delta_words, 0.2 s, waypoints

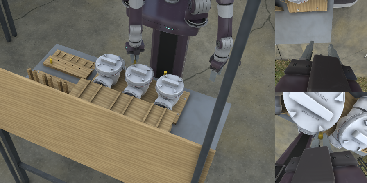R 22 1378 1427, 0 100 1, -96 0 -28, 15. L 438 1309 1251, 0 100 -1, 61 1 79, 51. Base. Camera 1559, 2 76 65, 100 -3 0

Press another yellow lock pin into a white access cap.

R down 10 tipaway 0 close 15 L right 0
